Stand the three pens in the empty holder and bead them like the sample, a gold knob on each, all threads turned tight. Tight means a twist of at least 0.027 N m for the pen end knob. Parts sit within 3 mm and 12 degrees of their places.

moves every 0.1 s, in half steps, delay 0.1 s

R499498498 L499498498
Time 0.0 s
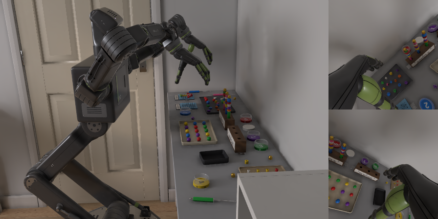C519 R525594599500600500599500484096t515488623i521606624m504606625r487607622l472604602e464545535 L539598697500600501401500515096t515512623i521394624m504394625r487393622l472396602e484589759

Lm500502500
Li498500500m500519499r500511501l500502501
Li496500500m500544485r500542494l502524507
Li495500500m501555462r502563467l506554496
Lm502540457r503550448l507561468
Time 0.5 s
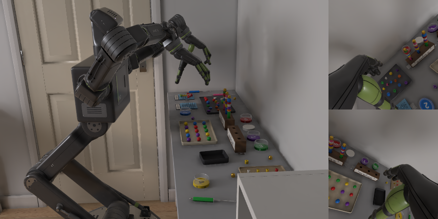C519 R525594599500600500599500484096t515488623i521606624m504606625r487607622l472604602e464545535 L539598697500600500401500515086t515512623i518395624m504429617r487424620l473412608e484589759

Li498500500m502517469l505538455
Lm501504488l501511465
Lm500501494l500500486
Lt500499500i500501500m500500496r500499495l500499494
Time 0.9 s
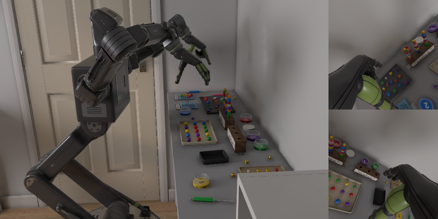C519 R525594599500600500599500484096t515488623i521606624m504606625r487607622l472604602e464545535 L539598697500600500401500515072t515512623i515395624m506456579r490460571l478462564e484589759

Lt500488501i500511501
Lt500486501i500513501m500500498
Lt500487499i500515495r500500499
Lt500489493i500514487
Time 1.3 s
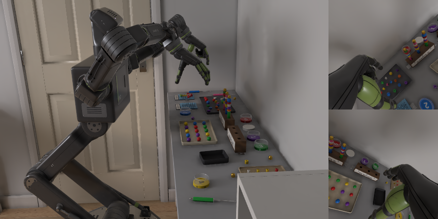C519 R525594599500600500599500484096t515488623i521606624m504606625r487607622l472604602e464545535 L539598697500600500401500515054t515500624i515407625m506456574r490459566l479461560e484589759

Lt500487485i500513484
Lt501490484i501510488
Lt501489489i501510495
Lt501489496i501509499
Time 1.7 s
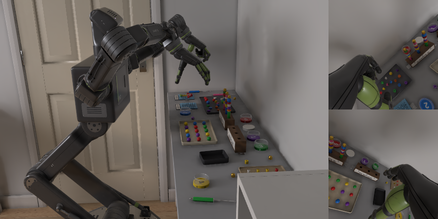C519 R525594599500600500599500484096t515488623i521606624m504606625r487607622l472604602e464545535 L539598697500600500401500515030t516485609i516424608m506457574r490460566l479461560e484589759

Lt501488499i501510500
Lt501491500i501505500
Li501504500
Lt500501500i500501500
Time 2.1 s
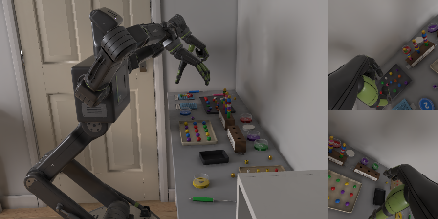C519 R525594599500600500599500484096t515488623i521606624m504606625r487607622l472604602e464545535 L539598697500600500401500515012t517472607i518434608m506457574r490460566l479461560e484589759

Lt499504499i500505499m500500499r500500499l500499499
Lt500500499i500501500m500500501r500501500
Lt500499499i500502499m500500501r499500500
Lt501495498i501504498m500500498r500500498l501500499
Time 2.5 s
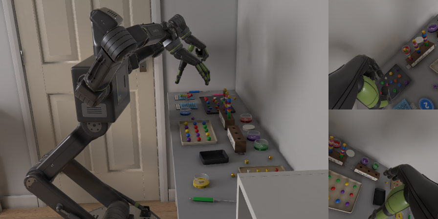C519 R525594599500600500599500484096t515488623i521606624m504606625r487607622l472604602e464545535 L539598697500600500401500515011t517473606i518437608m506457574r490460566l478461559e484589759

Lt500499500i500501500m500499500r500499500l501500500
Lt500497499i500503499m500500499r500500499l500500499
L498502508502494500500t500499501i499497501m500500502r500500501l500500501
L498512522504486499500m500500501
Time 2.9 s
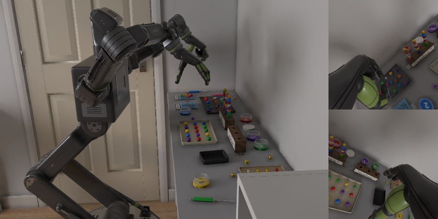C519 R525594599500600500599500484096t515488623i521606624m504606625r487607622l472604602e464545535 L539598697500600501401500514007t517469605i518439607m506457573r490460565l479460558e484589759

L498526541508476500500
L499538562514464502500
L500546579516454502500
L502552587518448503500
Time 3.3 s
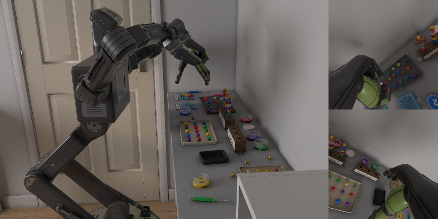C519 R525594599500600500599500484096t515488623i521606624m504606625r487607622l472604602e464545535 L539605709499600508400500492008t517469606i518436608m506457574r490460566l479461559e480591761

L502554589517448504500
L502554589519448507500
L504554590518446509500
L504554588516446510500
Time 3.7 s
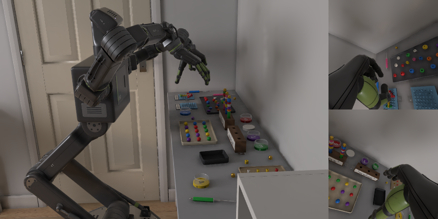C519 R525594599500600500599500484096t515488623i521606624m504606625r487607622l472604602e464545535 L540617730489598518412499453008t517469606i518436608m506457574r490460566l479461559e475594764

L506556590516446510500
L505556592514448512500e505506497
Re502496499 L505556592511448513500e512498495
Re502502499 L505554592511448515500e519496490
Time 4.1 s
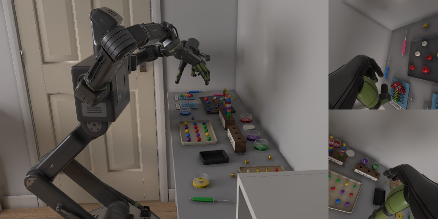C519 R525594599500600500599500484096t515488623i521606624m504606625r487607622l472604602e464545535 L541630750472594520438498421008t517469606i518436608m506457574r490460566l479461559e476596764

L505554592511448515500e528506487
L505554594508446517500e537512483
L504552590506450516500e545510477
L503546583505454514500
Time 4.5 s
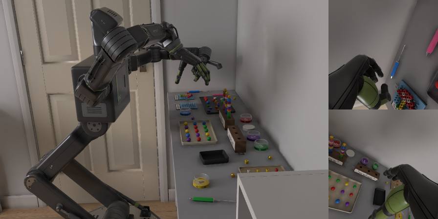C519 R525594599500600500599500484096t515488623i521606624m504606625r487607622l472604602e464546534 L542642771454588510475498403008t517469606i518436608m506457574r490460566l479461559e482597761

R496498499 L502536565504464509500
L501524544504476507500
L500512523503486505500
hold
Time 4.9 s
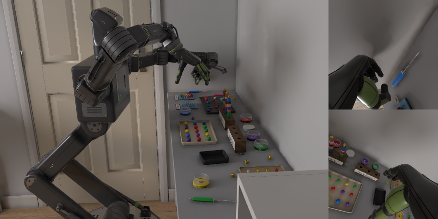C519 R525594599500600500599500484096t515488623i521606624m504606625r487607622l472604602e464546534 L542650784445584500500500400008t517469606i518436608m506457574r490460566l479461559e491600755

hold
hold
hold
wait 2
L499494498
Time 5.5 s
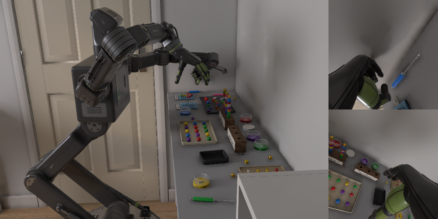C519 R525594599500600500599500484096t515488623i521606624m504606625r487607622l472604602e464546534 L542650784445584500501500400008t517469606i518436608m506457574r490460566l479461559e492600754

hold
hold
L498500500
L504512501
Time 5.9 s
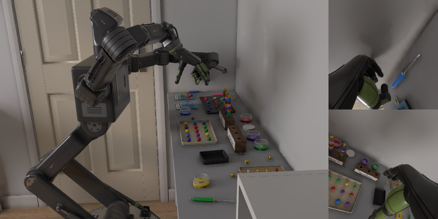C519 R525594599500600500599500484096t515488623i521606624m504606625r487607622l472604602e464546534 L542650784445584500501500400008t517469606i518436608m506457574r490460566l479461559e492600754

L512528503
L514542503
L510550502
L503542503
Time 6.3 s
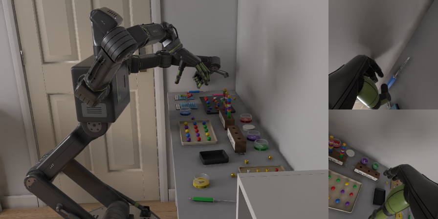C519 R525594599500600500599500484096t515488623i521606624m504606625r487607622l472604602e464546534 L545657784445584500500500400008t517469606i518437608m506457574r490460566l479461559e495603751

L500528502
L498518501
L495512503
L495506503
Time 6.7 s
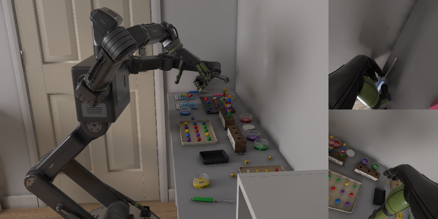C519 R524594599500600500599500484096t515488623i521606624m504606625r487607622l472604602e464546534 L546664784445584500500501400008t517469606i518437607m506457574r490460566l479461559e497606749

L495504503498498500500i500498501
Lt500501501
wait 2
L498498501i499497501
L498494501
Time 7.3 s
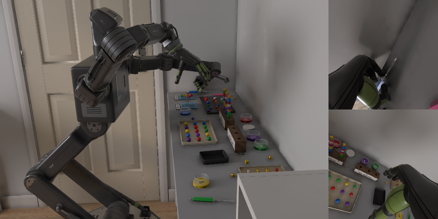C519 R524594598500600500599500484096t515488623i521606624m504606625r487607622l472604602e464546534 L546664784446584500500501400008t517469606i518437607m506457574r490460566l479461559e497606749

hold
hold
Lt500496500i500503501
Lt500495500i500504500
L498496501i500505500
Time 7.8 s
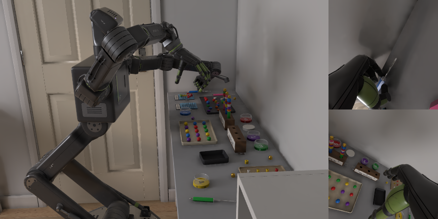C519 R525594599500600500599500484096t515488623i521606624m504606625r487607622l472604602e464546535 L546664784445584500501500400007t517469607i518438608m506457574r490460566l479461559e497606749

Li501505500
Lt500502499i500501499
Lt501499498i501503498m500500498r500500499l500500499
Lt501496497i501504497m500500497r500500497l500500497
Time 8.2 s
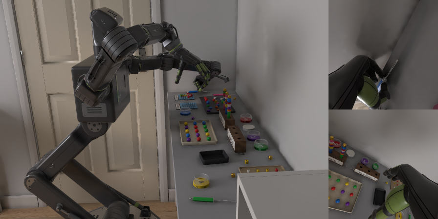C519 R525594599500600500599500484096t515488623i521606624m504606625r487607622l472604602e464546534 L546663785445584499501500400003t517466607i518441608m506457574r490460566l479461559e497606749

Lm500500497l501500497
Lt501495498i501505498m500500497r500500497
Li500504498m500500497r500500497l501499498
Lt500498499i500503499m500500497l500500498
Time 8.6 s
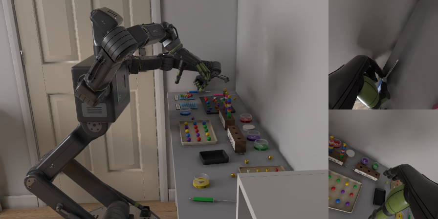C519 R525594599500600500599500484096t515488623i521606624m504606625r487607622l472604602e464546534 L546664784445584499501500400003t518466606i519442608m506457571r490460563l479461556e497606749

Lm500500497r500500497l500500498
Lm500499498r500499498l500499498
R497498495 L499496498l500499499
R494500484500498500500 L499488498
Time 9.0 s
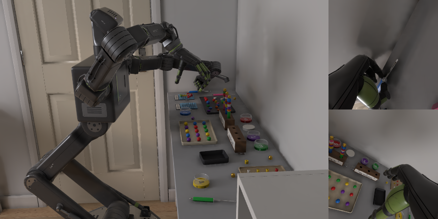C519 R525594599500600500599500484096t515488623i521606624m504606625r487607622l472604602e464546534 L546663784445584499501500400003t518466606i518442608m506456567r490460560l479460554e497606748

R488504466 L497478497
R482510442500496500500 L496468499
R476512424500492500500e452540438 L496460499
R473514411500490500500e439552431 L499444496500500498500
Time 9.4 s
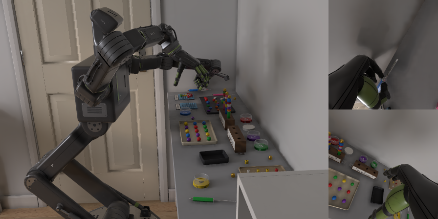C519 R523596592500600500599500486096t515488623i521606624m504606625r487607622l472604602e460550528 L546660785445584499501500400003t518466606i518442608m506456566r490459559l479459553e497605749

R472516402500490500500e433564431 L499426487501502496500
R470516399500492500500e430572436 L500426467498508491500
R472516402500492500500e430576445 L504434445498514485500t500497499e468468527
R473516411500492500500e436572459 L507446425498518477500e464468526
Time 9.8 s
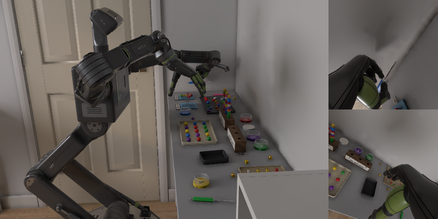C519 R517599571500600500600500493096t515488623i521606624m504606625r487607622l472604602e445564513 L546646781449586501498500400003t518466606i518442608m506456566r490459559l479459553e493599753

R477514422498492500500 L506458413497520472500i501504498m500500499r499499499e465474524
R482508442498494500500 L506464406495520472500t501496498i501505498m500500498l500500499e468480519
R489504462 L507464407492520473500t501495498r500499498l500499498
R494502482 L507464409492522473500t501494497i501506497m500499498r500499498
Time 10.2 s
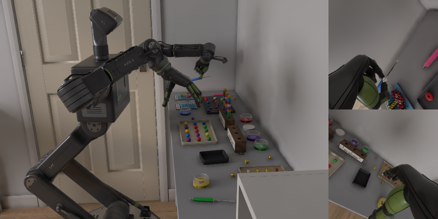C519 R511603554501600500600499499096t515488623i521606624m504606625r487607622l472604602e432577506 L548636763468594506483500401003t518466606i519442608m506456565r490458559l478459553e486593758

L507462407492522473500r500499498
L509464409490522473500t500493497l500500499
L509464409489522472500m500500499
R498498500500498500500 L507464409488522474500
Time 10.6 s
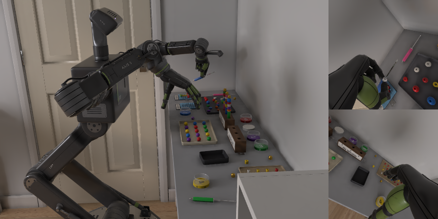C519 R511603552500600500600500499096t515488623i521606624m504606625r487607622l472604602e431579505 L550629743489599504466500406004t518466606i518442608m506455564r490457557l478458551e484592759

L507464409486522474500e508488494
L508464411486522476500t501494497e508484494
L508464411486522476500t501495498i501505498
L508466411484522475500
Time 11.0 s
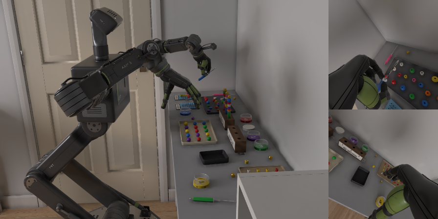C519 R511603552500600500600500500096t515488623i521606624m504606625r487607622l472604602e431579505 L553621723509599495451500413003t517466607i518442608m506455563r490457556l478458551e485590758

L508464411481522477500t500497499i500503499m500501501r500500501l501500501
L510464412481522477500m500501502l501501502
L510466414481522477500m500501503r500501502
L510466414481522479500t500496498
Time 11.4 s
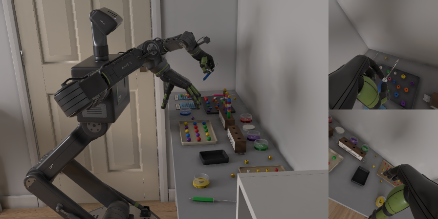C519 R511603552500600500600500500096t515488623i521606624m504606625r487607622l472604602e431579505 L555613702525595480437500423003t518467607i518442608m506456564r490457557l478459552e489589756

L509466416478522480500
L508468420480520480500e518496486
L508472428482518483500i501504498l500500501e516494487
L505478448487514486500
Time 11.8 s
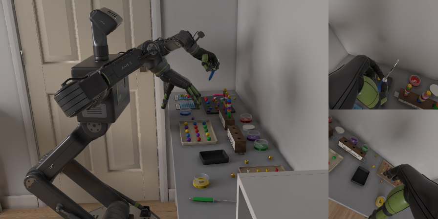C519 R511603552500600500600500500096t515488623i521606624m504606625r487607622l472604602e431579505 L558606683534586461425500434003t517466607i518442608m506456566r490458558l479459553e493588752

L503486466490510491500l500499500
R500498502 L500492484m500500499
hold
hold
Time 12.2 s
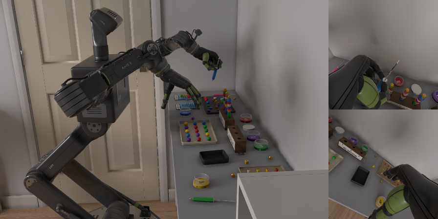C519 R511603552500600500600500500096t515488623i521606624m504606625r487607622l472604602e431579505 L559603673536580452420500440003t517467607i519442608m506456566r490458559l478459553e495588750

L500498502
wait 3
R498496501 L499500504
hold
hold
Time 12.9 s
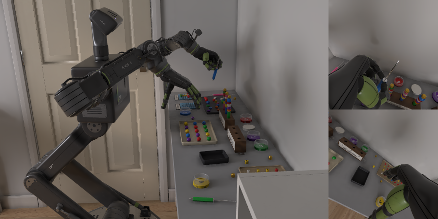C519 R511603552500600500600500500096t515488623i521606624m504606625r487607622l472604602e431579505 L559603674536580452420500440003t517467607i519442608m506456565r490458559l478459553e495588750

hold
B497498499
B489491496
B478482492
B468473488
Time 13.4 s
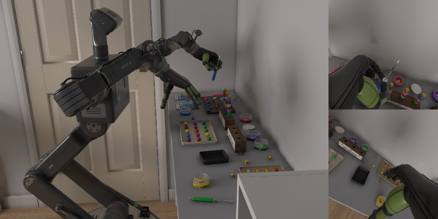C519 R509603551500600500600500500096t515488623i521606624m504606625r487607622l472604602e428579504 L558604673535580452420499441003t517467607i519442608m506456565r490458559l478459553e494588749

B460467485
B457464484
B457464484
B460467486
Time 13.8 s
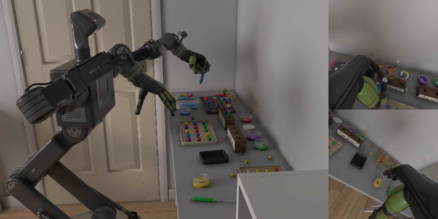C519 R485603536501600500600499495096t515488623i521606624m504606625r487607622l472604602e403580493 L539602655534580450417500444003t517467607i519442608m506456565r490458559l478459553e480588735

L505502505500500500500 B466472488
B475479491
B486488494
hold
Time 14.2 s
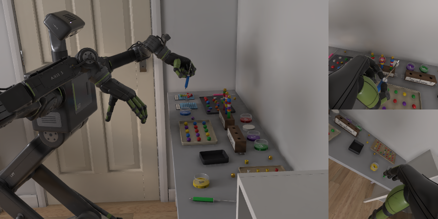C519 R464603523501600500600499492096t515488623i521606624m504606625r487607622l472604602e381579484 L522602641532580449415501447003t517467607i519442608m506456565r490458559l478459553e466588723

hold
hold
hold
hold
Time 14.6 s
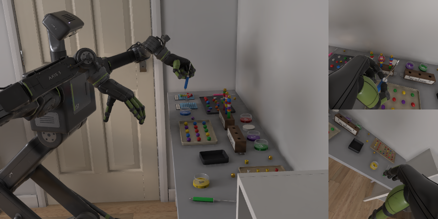C519 R464603523500600500600500491096t515488623i521606624m504606625r487607622l472604602e380579484 L523603641532580449415500447003t517467607i519442608m506456565r490458559l478459553e465588722

hold
hold
hold
hold
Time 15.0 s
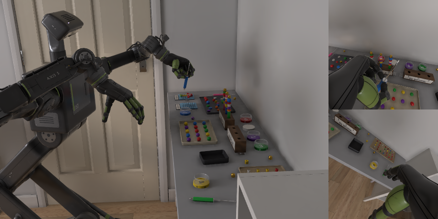C519 R463603523500600500600500491096t515488623i521606624m504606625r487607622l472604602e380579483 L522603640532580449415501448003t517467607i519442608m506456565r490458559l478459553e466588722

L508506492498496500500
L518514480495492497500
L531526467493486494500
L544536456490482491500
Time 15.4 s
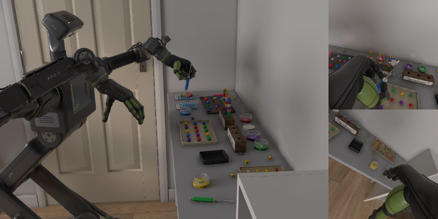C519 R463603523500600500600500491096t515488623i521606624m504606625r487607622l472604602e380579483 L524604638534579448416500445003t517467607i519442608m506456565r490458559l478459553e468589720

L553544446488478491500
L559548441488474489500t501495498m500499500r500499499l500500499
L559548439489474487500i501505497m500499499r500499498e547524421
L559548439487474486500t502494497e542526418
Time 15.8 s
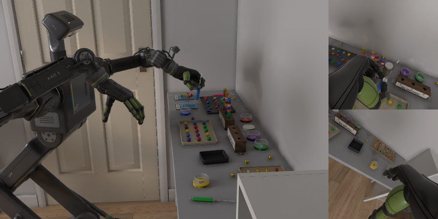C519 R463603523500600500600500491096t515488623i521606624m504606625r487607622l472604602e380579483 L536613626548572449426501432003t517466607i519442608m506456565r490458558l478459553e478594707

L559546439487474486500t501493497i501506496m500500498l500500499e535530412
L557546440489476485500r500499499e530536407
L551542445491478485500e523530411
L545538454493480488500i501506497e515528417
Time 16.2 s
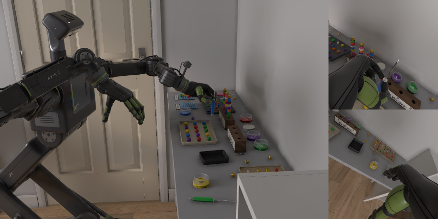C519 R464603523500600500600500491096t515488623i521606624m504606625r487607622l472604602e380579483 L550624612564561453441500420003t518467607i519442608m506455563r490457557l478459552e486600687

L533524467494486490500e505536439
L521514481495490495500e500536459
L510508494
Lt500495497i500504498
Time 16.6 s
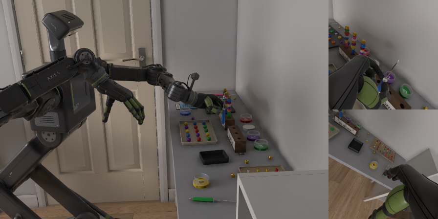C519 R464603522500600500600500491096t515488623i521606624m504606625r487607622l472604602e380579483 L558630603573555459450500413003t518467607i519442608m506455563r490457556l478459551e487607673

Lt500497498i500503499m500500501r500501500l501500500
Lm500500502r500501502l501500501
Lm500500503l501501502
Lr500501502
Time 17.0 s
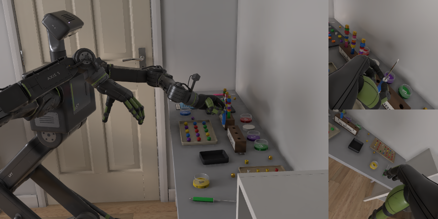C519 R463603523500600500600500491096t515488623i521606624m504606625r487607622l472604602e380579483 L559630603573555459451500413003t518467607i518442608m506455564r490457557l478459552e487608673

L507496498500500498500
L520494493
L535494484499500498500
L547492477499500496500
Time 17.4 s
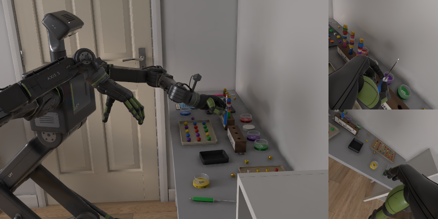C519 R463603523500600500600500491096t515488623i521606624m504606625r487607622l472604602e380579483 L561630602573554459451501413003t518467607i518442608m506455566r490458559l479460553e487608671

L545500478499502496500t500496498m500500501
L529512485499502496500i501504498
L514522495t500495498m500500499r500499499l500499499
L504520501i501505497m500500498r499499498
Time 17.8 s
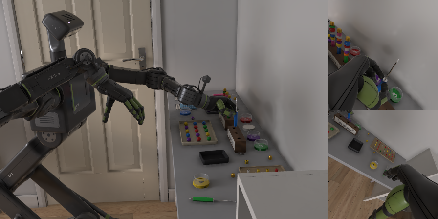C519 R464603522500600500600500491096t515488623i521606624m504606625r487607622l472604602e380579483 L570631597574552458450501413003t518467607i518442608m506456566r490458559l479460553e487609663

L499518504t501494497m500500497l500499498e501500496
L498516501r500499498e501500494
L498508501t500496498i500503498r500500499e499506498
Lm500500502r500500501l501501501
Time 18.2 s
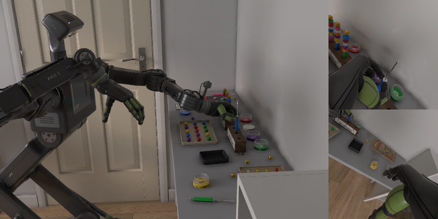C519 R463603523500600500600500491096t515488623i521606624m504606625r487607622l472604602e380579483 L571636597575552458450502413003t518467607i518442608m506455563r490457557l478458552e487610662

L499498504r500501502l501501502
Lm500500503r500501502
hold
hold
